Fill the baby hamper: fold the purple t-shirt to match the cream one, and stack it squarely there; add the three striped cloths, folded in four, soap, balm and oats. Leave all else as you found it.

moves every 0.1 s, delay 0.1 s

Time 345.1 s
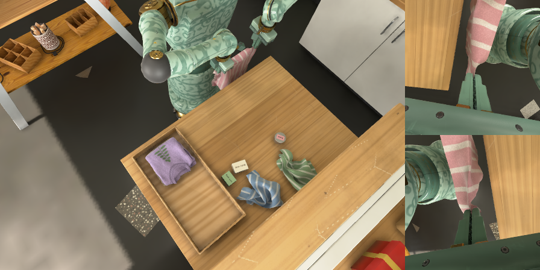C571 R515733405495599514561514422002e463656355 L556731438487599508439486578002e614648478

hold
hold
hold
hold
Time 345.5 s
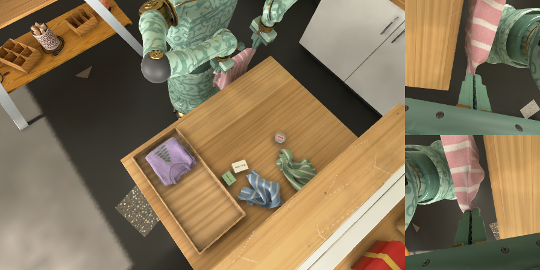C571 R515733405495599514561514422002e463656355 L556731438487599508439486578002e614648478

hold
R504511494501500501500 L505512494501500501500
R508523487503500502500 L511524487503500502500
R512529482504500502500 L516529482503500503500
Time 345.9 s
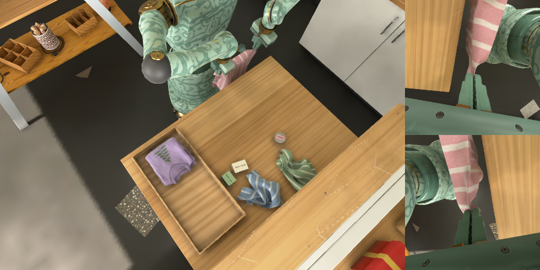C571 R516736403494599515561516423002e463657354 L558734436486599509439484578002e614649477

R513527480503500502500 L518527480503501503500
R513519481503500502500 L518521481503501502500e499512488
R514511482503500502500 L517514480503500502500
R514507482503500503500 L516509479503500502500
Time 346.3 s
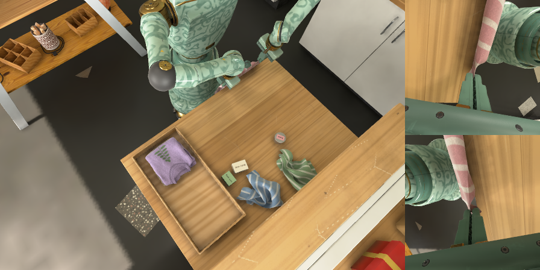C571 R521746395490597521561522424002e466665353 L565744428482597515441477577002e615657472

R514505482504500503500 L517507479503500503500
R515503481504500502500 L517505479503500503500
R516502480503500502500 L517502479503500502500
R516501479500500501500 L518501479501500500500
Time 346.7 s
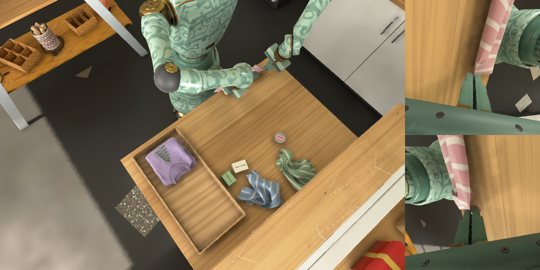C571 R529748386486595527559530425002e471668354 L573747417477595520442470576002e613662465

R517499478498500499500 L519500478498500498500
R518499478497500498500 L518500477497500497500
R518499477497500497500 L518499476497500497500
R518500476496500497500 L518499477497500497500
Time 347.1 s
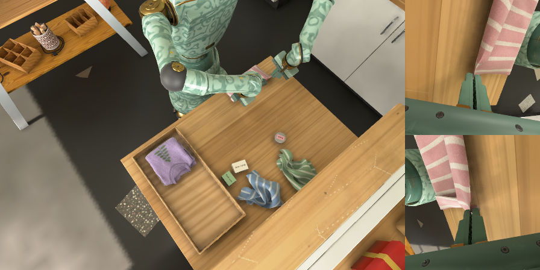C571 R535748377487596525560527425002e475668354 L580748409479596518441473576002e612663462

R518499477496500497500 L518499477497500498500
R517499478497500498500 L518499478497500498500
R517499479497500498500 L517499479497499497500
R516499479496500497500 L516499480496499496500
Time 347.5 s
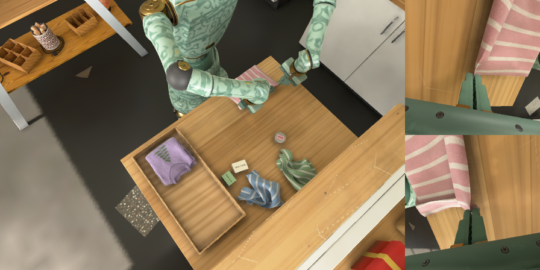C571 R543748367490597521561522424002e479669356 L588747399482597515441477577002e609665458

R516499479495500496500 L516499480495500496500
R516498479495500496500 L516498480495500496500
R517498480495500496500 L517498479495500496500
R516498480495501496500 L517498480495500496500
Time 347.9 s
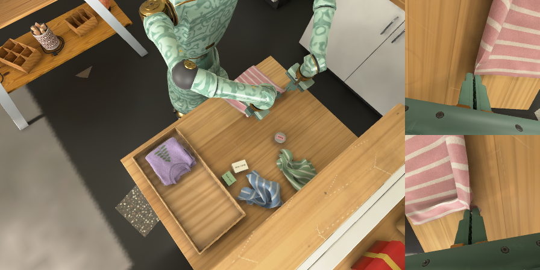C571 R550748358495599515562514423002e484670358 L595747390487599508439485578002e607667454

R515498481495501496500 L515498481495500496500
R513497482495500496500 L514497482495500496500
R512498484495500496500 L512497484495500496500
R510498487495500496500 L510498488495500496500
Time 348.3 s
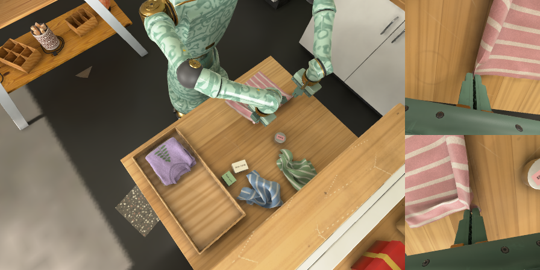C571 R556747350501600508562506422002e487671359 L601746381492600501439494579002e604669450

R508498491496500497500 L508499491496500496500
R504498495497500498500 L505499495497500498500
R501499498
L500499500
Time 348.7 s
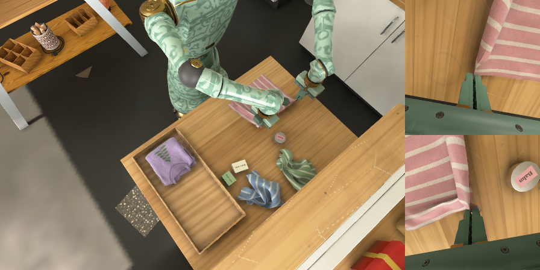C571 R559747347504600503562500422002e488671360 L604746378495600496439500579002e603669450

hold
hold
R497494504499499500500 L497493504499498499500
R495487507499498499500 L493486508499497498500
R492483509499497499500 L491481512499496498500
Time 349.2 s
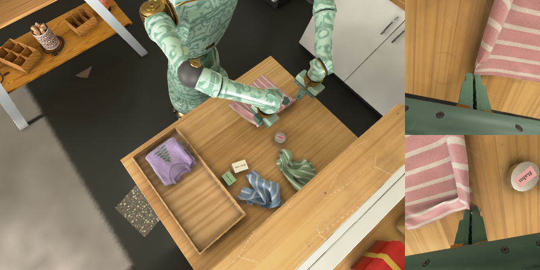C571 R559745347505600502563499422002e488671360 L603745379497600495437501578002e604668450

R490483510498497499500 L489480514499496498500
R490484512498497498500e485482497 L486481516498497498500e507476518
R489485513497498497500 L483481519497498498500e506475519
R487487514497499497500 L481484521497499497500
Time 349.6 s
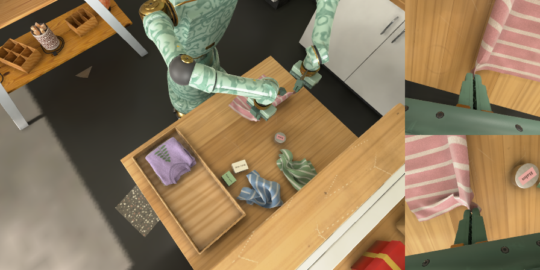C571 R555739352508600499566495425002e482664358 L598737385500600492434506575002e607659457

R487491514497499497500 L480488521497499497500
R488497514497499497500 L481496520497499498500
R488503513497500498500 L483502519497500498500
R488508513497500498500 L485508517497500498500
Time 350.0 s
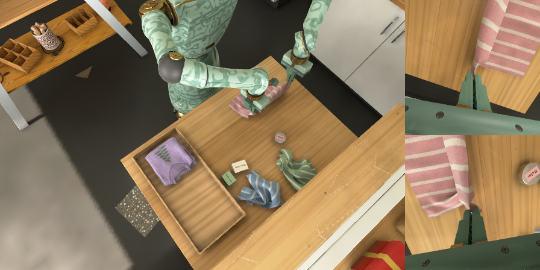C571 R550736358512599494566488426002e475659356 L590733394505599487433513573002e609652464

R488510514497500498500 L485511516498500498500
R488512513498500497500 L485512515498500498500
R488512513498500497500 L486513515497500497500
R488513513498500498500 L486515516497500498500
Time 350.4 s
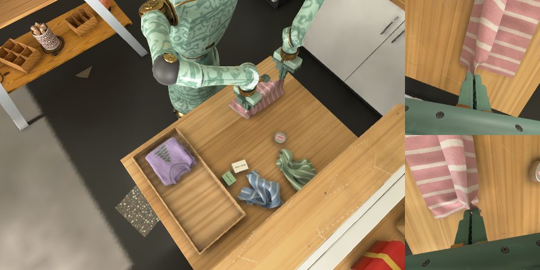C571 R544742364516598490566482427002e469660355 L584739401509598483434519572002e610651467

R488514514497500498500 L486516516498500498500
R488515514497500498500 L486517516498500498500
R488514514498501498500 L486517515498500498500
R489512511498501498500 L488515513498500498500
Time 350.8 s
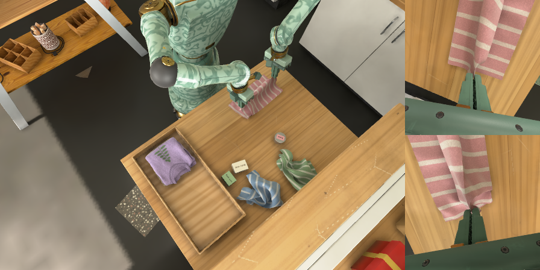C571 R540747369519597487565477427002e468661354 L579745407512597480434523572002e611652466

R492510508498500498500 L491511510498500498500
R496505505 L495506506
hold
hold
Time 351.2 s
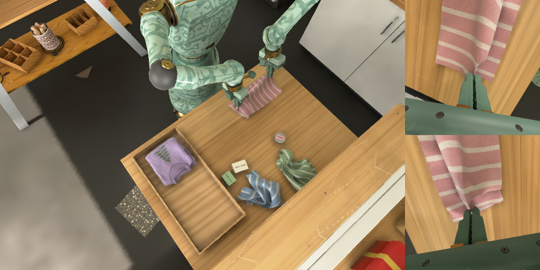C571 R537751372521597485564475428002e467663353 L576749410514597478435526571002e610654464

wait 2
R496504503500500501500 L497504503
R493507505501500502500 L494508506501500502500e499502497
R492508506502500502500 L492510508502500503500e500505497
R493507506502500502510 L493507507502500502510
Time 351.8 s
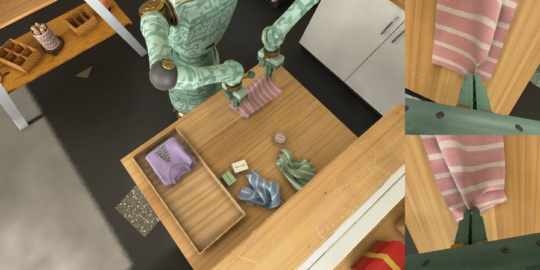C571 R536752373520597485565476428002e467664353 L574751411513597479434524571002e610655464

R495504504501500501509 L496504505501500501509
L498501502
hold
R500499501500500500511 L499499500500500500511
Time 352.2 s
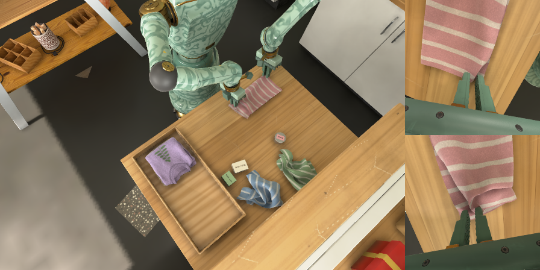C571 R534754374518598487565478427011e467665353 L573754413511598481434522572011e610657463

hold
hold
hold
R500498500500500500504 L500498501500500500504
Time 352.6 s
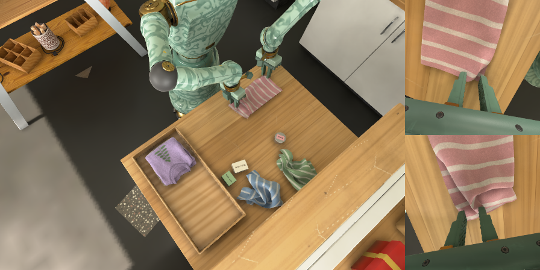C571 R534754374518598487565479427022e467665353 L572753413511598481434522572022e610657463

R500492501501500501500 L500492501501500501500
R500484501502500501504 L500484501502500501504
R500476501502500502500 L500477501502500501500
R500472500502500502503 L501472501502500502503
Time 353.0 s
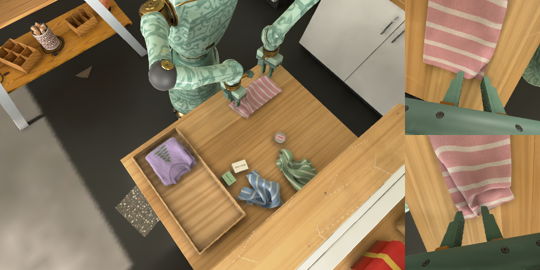C571 R534751374517598489565480427030e466663353 L572750413510598482434520572030e610655465

R499470496502500502500 L504470500502500503500
R497469490503500503504 L506469498503500503504
R495468484503499503500 L509468496504500503500
R493468479504499503503 L511469494504501503503
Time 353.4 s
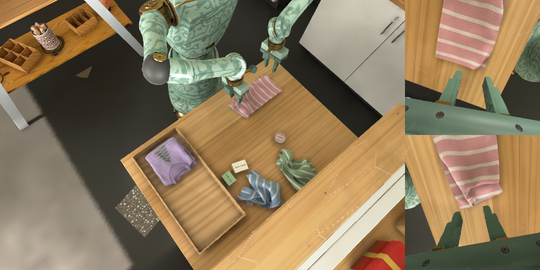C571 R533736371513599493566486426037e460655355 L574736413506599486433514573037e611647472

R493472480504500503500 L510474494503500503500
R495478484503500503500 L508480496503500503500
R497488491 L505488498
hold
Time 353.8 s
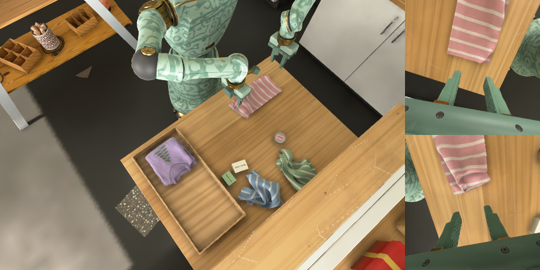C571 R531726364510599497567492426040e456652355 L578727411501600490433508574040e611644475

hold
hold
R502509505500497502500e511500501 L497510502502498500500
R505521509501493504500 L494521503503496500497
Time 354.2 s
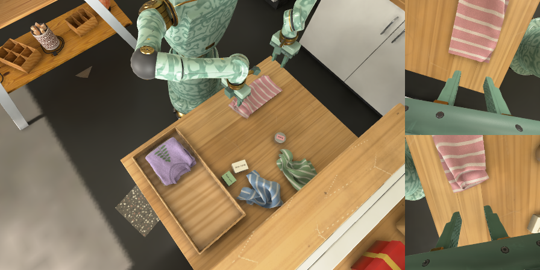C571 R531726363509600498567492426040e456652355 L579726411501600491433507574040e611644475

R508530512501492505500 L492531502504495501500
R508534514501492504503 L490534502504495501500
R507533514500492504500 L491534503504495500500
R506531512500492503500 L493531503503496500500e497514484
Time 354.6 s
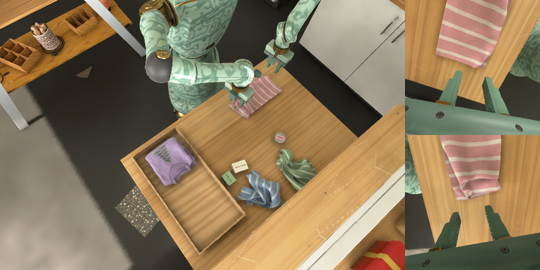C571 R534739369502600500576498435043e465656355 L575739412500600498428502569037e611650468

R504527508501495502500 L495526502e497512487
R502523504 L497522501501499500500
R501520503 L499519500
R501517502 L500517500
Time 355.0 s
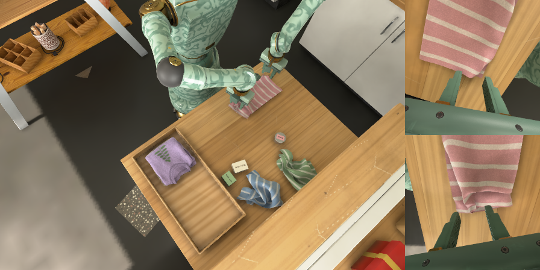C571 R536751372499600501580501440043e473662355 L573751412500600501425500567037e610656462

R501514502 L499514501
R500511502 L499510500
R500506501 L499505500
hold
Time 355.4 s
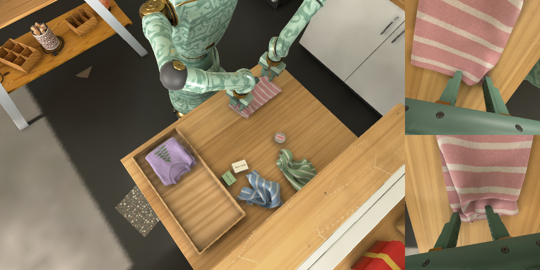C571 R536757372499600501580501440043e475667355 L573756412500600501425500567037e610660460

R500499501499500500497
R499499501499500500496
hold
R499500500500500500503
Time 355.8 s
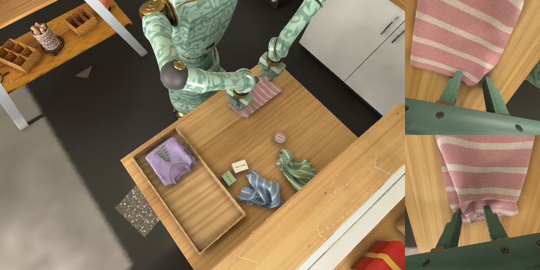C571 R536757372499600500580500440039e475667355 L573756412500600500425500567037e609660460

hold
hold
hold
R500498501500500499490 L500499501499500500488
R501498501501499499490 L500498501499500501477
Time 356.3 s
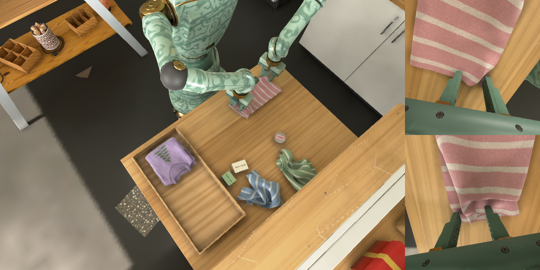C571 R536757372499600500580500440042e475667355 L573756412500600500425500567037e609660460

R501498500501499499490
R500499500500500500482
L499500500
hold
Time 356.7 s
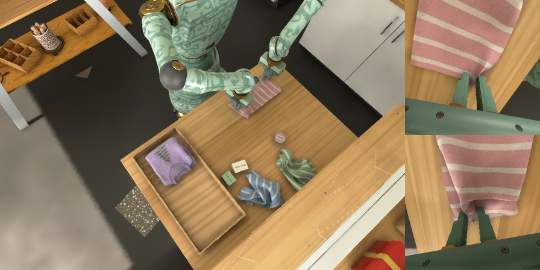C571 R536756372500600500580500440014e474667355 L573756412500600500425500567014e610660461

hold
R500499500500500500493 L500499501500500500493
R500499501500500500493 L500499501500500500493
R500499501500500500495
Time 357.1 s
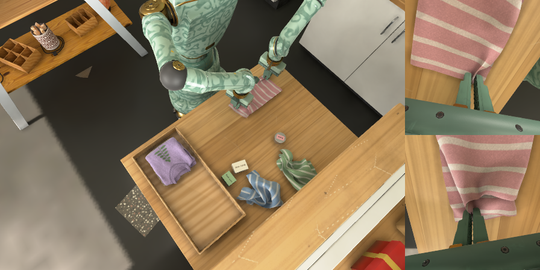C571 R536756372500600500580500440004e474667355 L573756412499600500425500567004e610660461

L499500500500500500495
hold
hold
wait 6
R498497499503501504500 L500496500504501504500
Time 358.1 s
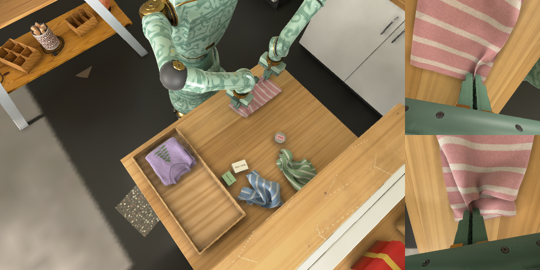C571 R536756372500600500580500440003e475667355 L573756412499600500425500567003e610660461

R497493498507503509500 L501493500508501508500
R498490498510504511500 L502491500510501510500
R498488498510504511500 L502490500510501510500
R498487498509504511500 L502489499510501511500
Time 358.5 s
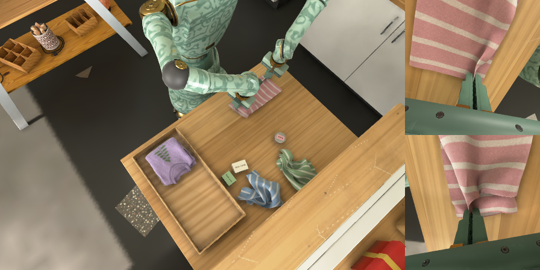C571 R535754372490599509577514438003e477667355 L573754412490599509427487567002e611662461

R497488497509504511500 L502489499511501511500
R498490498509504512500 L501490499511501511500
R498491499509504511500 L500492500509501509500
R498494500506502507500 L499495501505501506500
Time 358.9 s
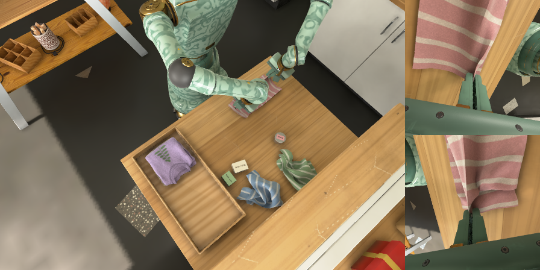C571 R535749370473593526568537437003e484667358 L574749411473593526433462564002e610665459

hold
hold
R500500501
hold
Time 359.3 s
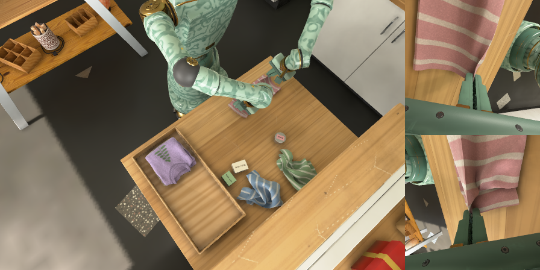C571 R534748370470591529566542437003e485668358 L574748411470591529435458563002e610666458

R498500501 L499500502501500500500
R497499502500501500527 L497500503501500500528
R498498501
R499497501 L499498501
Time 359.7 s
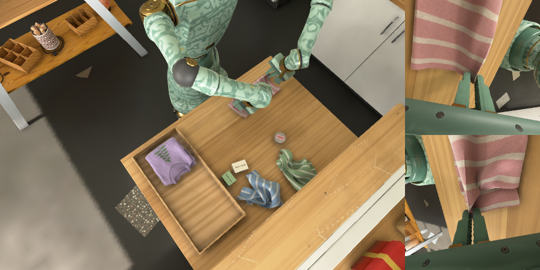C571 R534748371470591530565542437020e484668358 L573748412470591530435458563025e610666458

R500497500 L500497501
R500497500 L500497500
R500497500 L500497500
R501496499499500499500 L501495499499500499500
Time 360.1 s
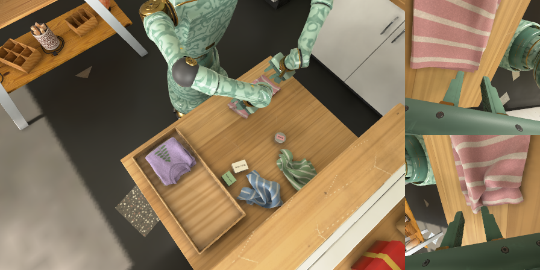C571 R534747371470591530565542437030e484667358 L573747412470591530435458563030e610666458

R504491498495500495500 L502490498495500495500
R507485498491500491500 L502485496492500491500
R509479498489500489500 L503478496490500489500
R511476498489500489500 L504474495489500489500
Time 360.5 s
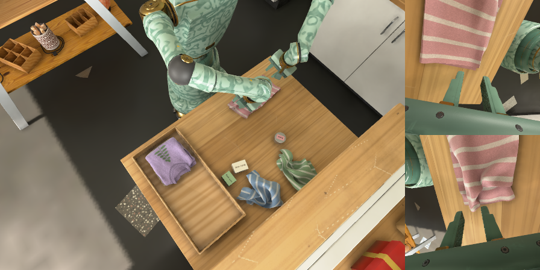C571 R537741369480596519569528433030e480661358 L575741411480596520431472566030e610658461

R511477498489500489500 L504475495489500489500
R509481498490500489500 L503480496490500490500
R505489499494500493500 L501488498494500494500e496485505
L500496500498500498500
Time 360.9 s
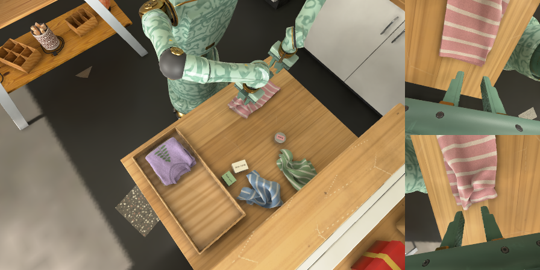C571 R540733369494600506571508431030e475655358 L576733409493600507428491569030e609650466

L500500500
hold
R499500501500500500504 L499500501500500499504
R496505502499501499500 L495506504499502498500
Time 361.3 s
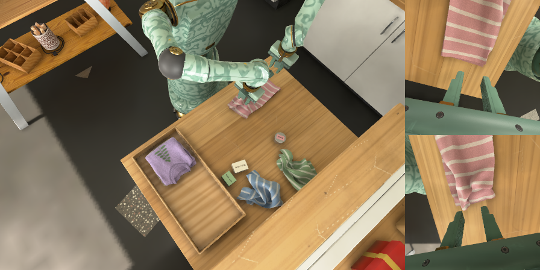C571 R541733369494600506571508431034e475655358 L576733409494600507428491569035e609649465

R492512504498502498503e494500498 L492513506497503498503
R488517506497503498500e492502497 L489519508497503498500
R487519507497503498505 L488522510497503497504
R488520506497503497500 L489523508497503497500
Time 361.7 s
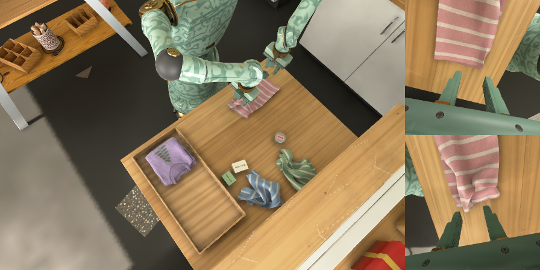C571 R537740371497600502569504428042e472657356 L572741412498600503431497572042e609651464

R490521505498503497500 L491522506497503498500
R493520503 L495520504498502499500
R495519503499500500500 L497518502
R497517502 L498517501
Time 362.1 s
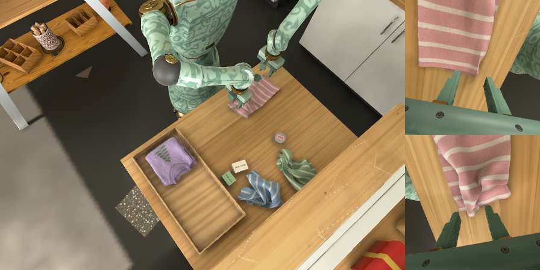C571 R533749372500600500567500426042e471661355 L570750414500600500433500574042e608655461

R498517501500500500500 L499516501
R498514501 L499513501
R498511501 L499509501
L499505501
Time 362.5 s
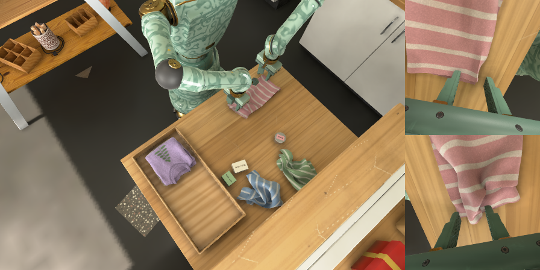C571 R533755372500600500567500426042e471664354 L569756414500600500433500574042e608659459

hold
hold
hold
R499499500500500500486 L500498501500500500486
R499497500500500500471 L500498501500500500472
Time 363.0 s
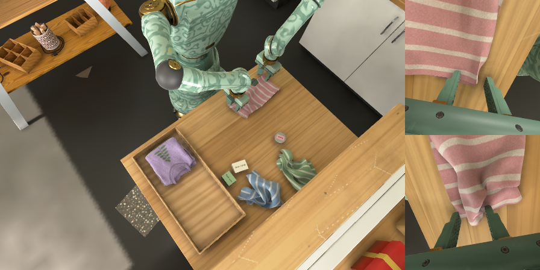C571 R532756372500600500567500426042e472665354 L569757414500600500433500574042e608660459

R498497500
hold
R499499500
R500499500500500500493 L500499500500500500493
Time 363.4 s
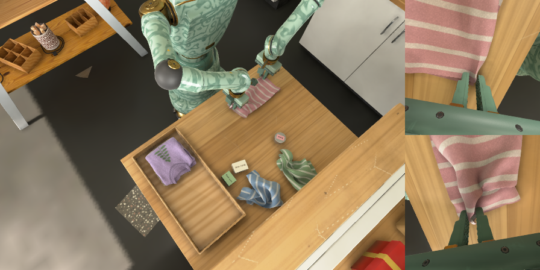C571 R532755372500600500567500426013e471665354 L569756414500600500433500574014e609659459

R500499500500500500493 L500499500500500500493
R500499500500500500495 L500499500500500500495
R499499500500500500495
R499499500500500500495
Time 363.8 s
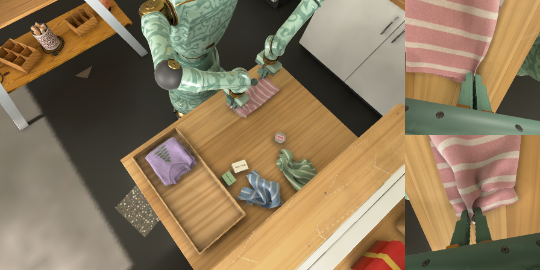C571 R532755372500600500567500426005e471665354 L569756414500600500433500574002e609659459

hold
R500500501
hold
R500499501500500500490
R500499500
hold
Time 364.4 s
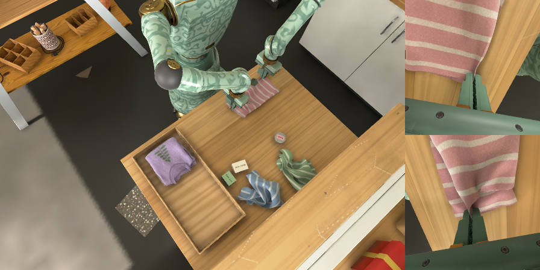C571 R532755372500600500567500426003e471665354 L569756414500600500433500574002e609659459

hold
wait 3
R504490497500500498500 L505489496499500501500
R508480493501501497500 L510478490498500502500
R510472491502501497500 L513470487497500502500
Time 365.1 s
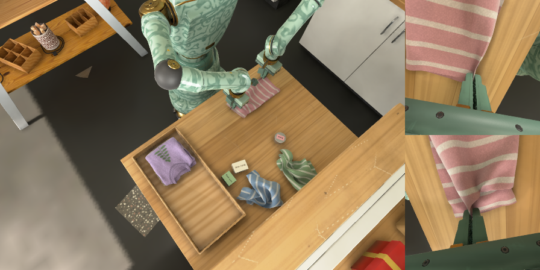C571 R533754371501600500567500426003e470664354 L570755413499600500433500574002e609659460

R509469493503500498500 L514467488497500502500
R507467496503500499500 L512465490499501502500
R504468500502501501500 L509465493502501502500
R501467501502502502500 L506465496503501502500
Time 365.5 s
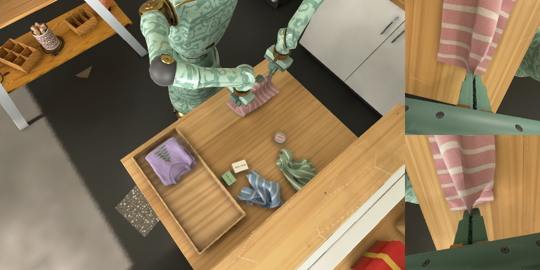C571 R537741368504600504567500426003e468659355 L576741408496600496433500575002e611653466

R501466501502502502500 L505465497502502502500
R501465502502501502500 L505464498502502502500
R500465503502501503500 L503464500503501502500
R498463506503502503500 L500462504503501502500
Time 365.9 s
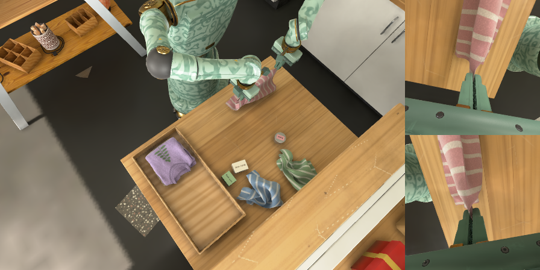C571 R537726369501600507565504424003e467652357 L578726407493600500435495576002e610647470

R494460511503502502500 L497459508503502502500e493479511
R489459517502501502500e491477510 L494457513503502502500e492477514
R485460522502501502500e489476511 L490458517502502502500
R484467525503501502500 L488465519503502502500
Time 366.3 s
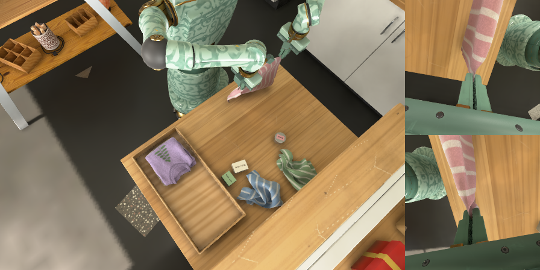C571 R535710373499599510563509423003e464643360 L578709409490599504437491577002e607638475

R483474526503502503500 L487472520503501502500
R482483525 L485481521
R482490526502500502500 L483488524502500501500
R480494527 L481492527502500501500
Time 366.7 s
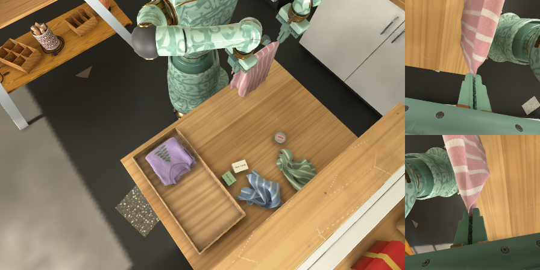C571 R528698383496599513561513422003e459637363 L572696418488599507439487578002e606632482

R480495527502500501500 L480494527502501502500
R481496526502500501500 L480495526e507505511
R483499524 L481498525502500501500
R484507521501500501500 L484507522
